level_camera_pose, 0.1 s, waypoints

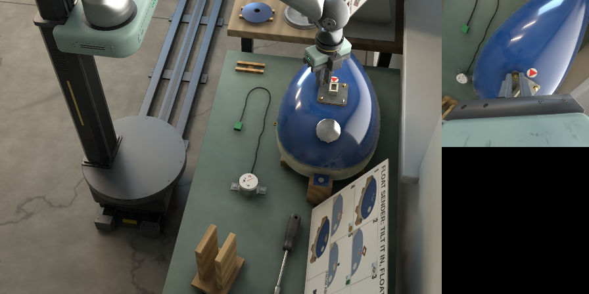R 228 1174 1103, 0 100 0, 89 0 45, 14. Camera 1399, -3 80 60, 100 4 0
R557793526500600500589500545014

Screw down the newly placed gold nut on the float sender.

R557794526500600500575500567014
